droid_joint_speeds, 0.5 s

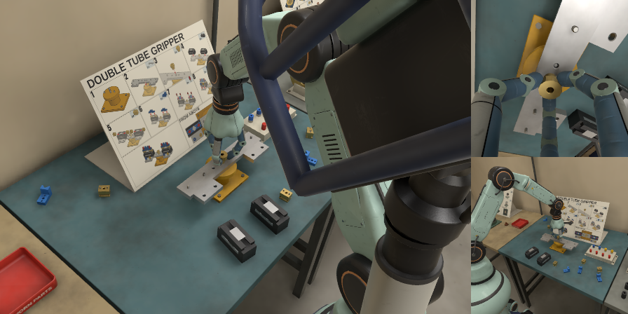R joints 24 28 99 4 46 163, 451 -205 93, -1 0 -100, -99 17 1, 20, tips 0 -18 145, 16 9 146, -16 9 146. Torso joints 273. Base. Camera -33 484 889, 39 -61 -69, -79 -60 8

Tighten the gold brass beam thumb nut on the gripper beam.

[0.00, 0.00, 0.00, 0.00, 0.00, 0.00, 0.81, 0.000, -0.046, 0.021, 0.056, 0.032, 0.032, -0.057, 0.031, 0.034, 0.000, 0.000, 0.000, 0.000]
